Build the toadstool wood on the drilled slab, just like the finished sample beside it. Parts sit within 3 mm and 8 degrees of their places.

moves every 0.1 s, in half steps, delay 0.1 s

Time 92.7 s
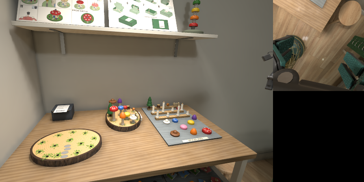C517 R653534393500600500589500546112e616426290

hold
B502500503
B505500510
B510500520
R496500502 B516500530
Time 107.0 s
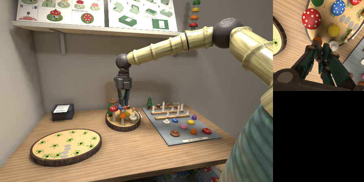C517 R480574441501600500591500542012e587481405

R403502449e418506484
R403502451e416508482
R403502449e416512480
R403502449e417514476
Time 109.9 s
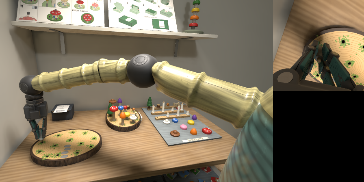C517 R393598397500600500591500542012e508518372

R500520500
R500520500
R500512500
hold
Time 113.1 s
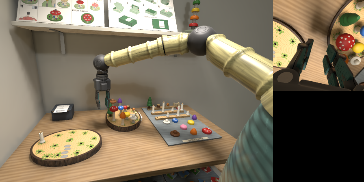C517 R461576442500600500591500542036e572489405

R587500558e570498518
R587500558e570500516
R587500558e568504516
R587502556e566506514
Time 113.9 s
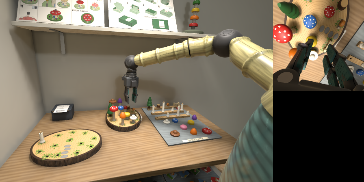C517 R500577468500600500591500542036e602491412

R587502556e556510505
R587502556e556512505
R587502556e552514503
R587506558e548516503
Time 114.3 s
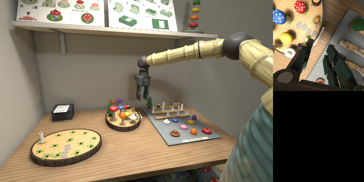C517 R519577481500600500591500542036e615493413

R587512556e546518503
R575526548e538522505
R555542537e524526507
R531548521e512526508
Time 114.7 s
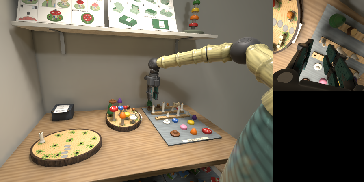C517 R535583492499600500591501542036e623498414

R512542508
R502528500
hold
hold
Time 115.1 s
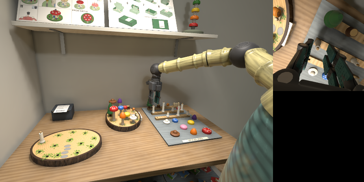C517 R537590493500600500591500542036e623501415

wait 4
R498498498
hold
hold
hold
R498518498
R498538498
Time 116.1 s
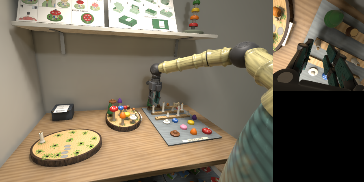C517 R537590493500600500591500542036e623502415

R500552498
R500552498e498526508
R500542498e498524508
R500528500e498516506
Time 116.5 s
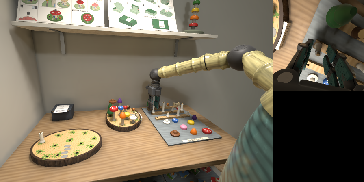C517 R537601492500600500591500542036e622507416

R498514500
hold
R500498498
hold
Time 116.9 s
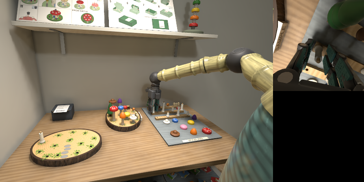C517 R537604492500600500591500542036e622507417

hold
hold
R498498500500500500464
hold
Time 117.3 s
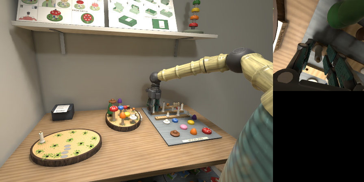C517 R537604492500600500591500542031e622507417

R500500498
R500500498
hold
hold
R498490500
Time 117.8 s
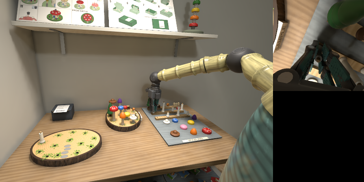C517 R537604492500600500591500542012e622507417

R500474500
R498450498
R494428494e506470490
R484414488e502464488
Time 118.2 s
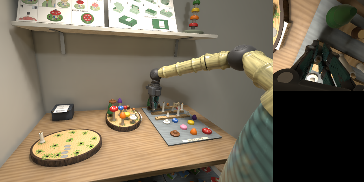C517 R536594492500600500591500542012e623503415

R471410477e492458486
R453420463e482456486
R437436450e472462489
R425458442e464468491
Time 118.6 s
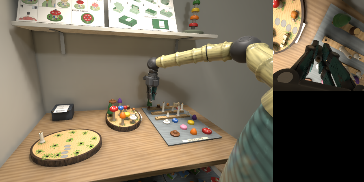C517 R527577485500600500591500542012e620493412

R420478438e458476493
R416490436e454482495
R416498434e452486497
R418500434e450486495
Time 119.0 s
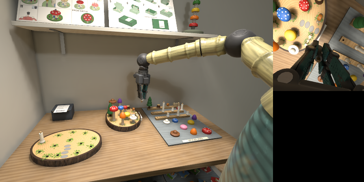C517 R509574471500600500591500542012e610489411

R416502434e446488495
R416502436e444492495
R416502434e442492493
R418502434e440492490
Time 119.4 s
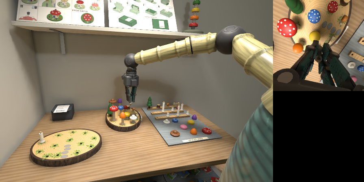C517 R491574456500600500591500542012e597486409

R418500434e438492488
R418500434e436494486
R418500436e434496486
R418500436e432498484
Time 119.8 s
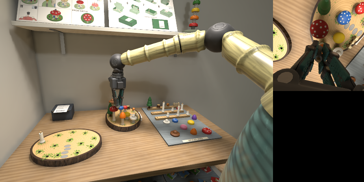C517 R473575442500600500591500542012e583485406

R416502436e430500482
R416502434e428502480
R416500434e429500476
R418500436e429502474
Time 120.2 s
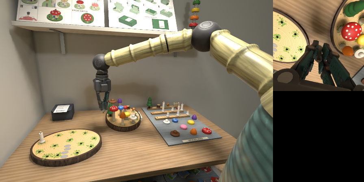C517 R454575427500600500591500542012e567485402

R418500436e429506474
R418506436e429510472
R420514434e427514470
R424530438e429522472
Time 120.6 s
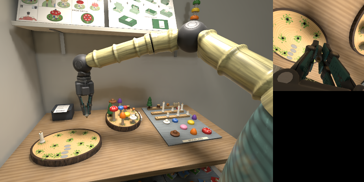C517 R438576415500600500591500542012e554486397

R429546444e431532476
R443562457e442538483
R465572471e458540491
R482568486e476536499
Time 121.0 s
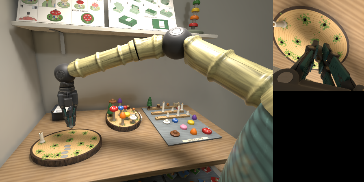C517 R424589403501600500591499542012e537495391

R494550496
R498528498
R500512498
hold
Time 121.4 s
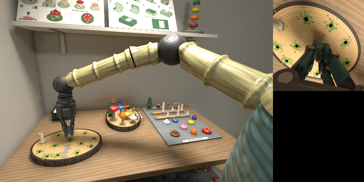C517 R423597403500600500591500542012e535499391

hold
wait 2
R502500500
hold
hold
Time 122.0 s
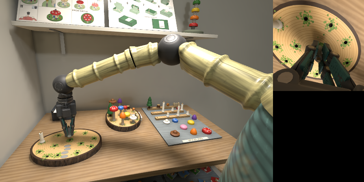C517 R423597403500600500591500542012e536499391

hold
R500504498
R502510498
R502514498
R500516500
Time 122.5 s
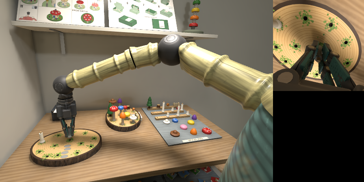C517 R423598403500600500591500542012e535499391

R498520500
R500524500
hold
hold
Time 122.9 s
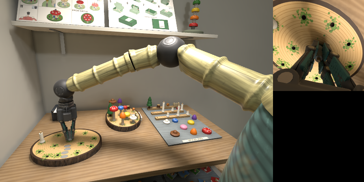C517 R423602403500600500591500542012e534501392

R500506500500500500540
R500506500500500500540
R500502500500500500540
R502496500500500500525
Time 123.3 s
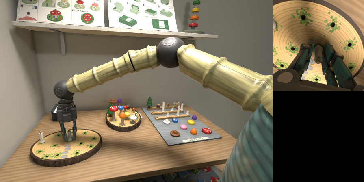C517 R423603403500600500591500542049e534501392

hold
hold
R498496500
R500480498e502494500
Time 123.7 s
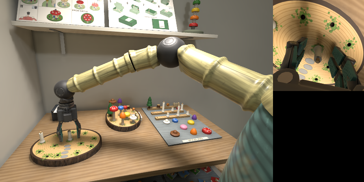C517 R423603403500600500591500542064e535501392

R502458500e510484500
R510436510e520470501
R521424521e530462505
R539428539e546462513
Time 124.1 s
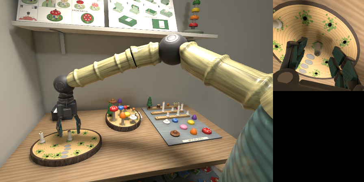C517 R424592404500600500591500542064e539495392

R555438555e557466521
R566458568e563476528
R572474574e565486530
R576490576e565496532
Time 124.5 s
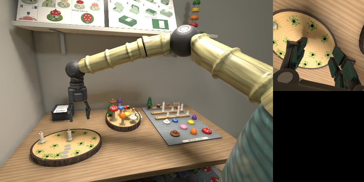C517 R437580417499600500591500542064e553489398

R576494576e565498530
R574496576e561500528
R574498576e559504526
R576498576e559504524
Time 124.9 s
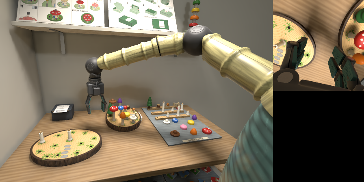C517 R453579434499600500591501542064e567489404

R576498574e557506521
R574496574e556506519
R574496576e554508517
R576498578e552508515
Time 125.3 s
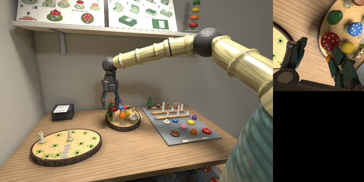C517 R470579450500600500591501542064e580491408

R576498576e550512515
R574496576e548512513
R574498574e544514513
R574498576e542514511
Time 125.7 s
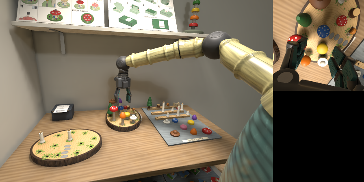C517 R487578467500600499591501542064e591494412

R574498576e538516511
R576496576e536518511
R576496576e532518509
R574498576e526520509
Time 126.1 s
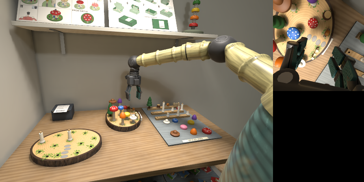C517 R504578484500600499591501542064e599498414

R574498574e524520509
R574498574e520522509
R574500574e514524508
R568506568e508526508
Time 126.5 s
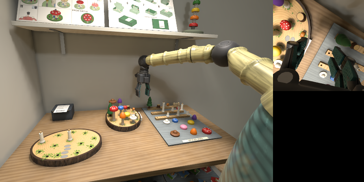C517 R520577501500600499591501542064e603503416

R557510557e502526508
R537516539e500524506
R519520521
R506512508
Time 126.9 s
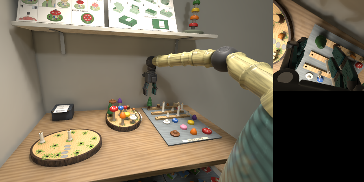C517 R531581512499600499591501542064e604509418

hold
hold
R498500498
hold
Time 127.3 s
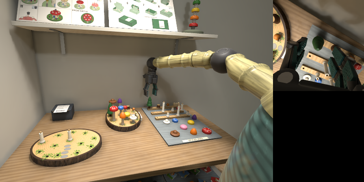C517 R532581513500600500591500542064e603509418

R498500498
R498500496
hold
hold
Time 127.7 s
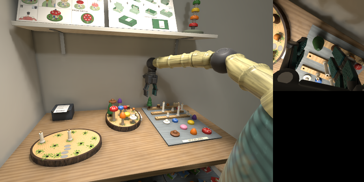C517 R532582513500600500591500542064e604509418

R498498500
hold
R498508500
R500526500
R500544500
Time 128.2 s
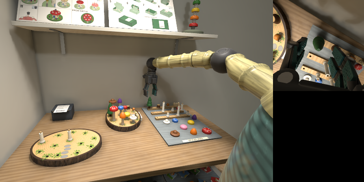C517 R531583513500600500591500542064e603510418

R500558500
R500562498
R500558498e504530506
R500548498e504528506
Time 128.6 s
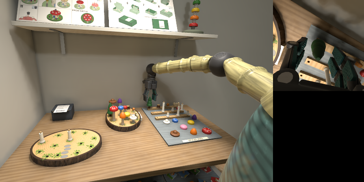C517 R532596513500600500591500542064e603516419

R500534500e500518504
R500518500e500510502
R498506498
hold
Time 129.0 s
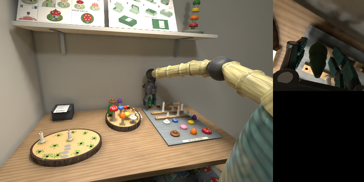C517 R532602513500600500591500542064e603518420

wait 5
R500498500
hold
R500498498
R500498498
R500498500500500500460
R500498500500500500460
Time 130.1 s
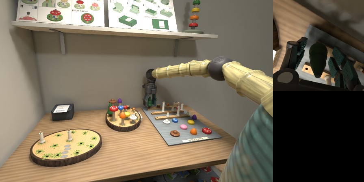C517 R532602513500600500591500542064e603518420

R498500498500500500460
R500500498500500500460
R500500498500500500490
R500500500500500498490
R500496500500500498490
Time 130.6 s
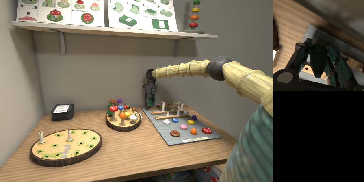C517 R532602513500600500591500542042e603518420

R500482500
R500462498
R498438498
R494420496
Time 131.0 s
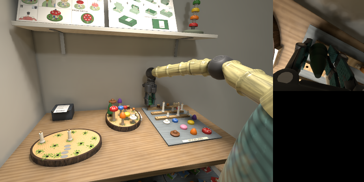C517 R532597513500600500591500542042e603514419

R484404488e500458490
R475402479e500456486
R461410467500500500500e492452486
R447424457e486456486
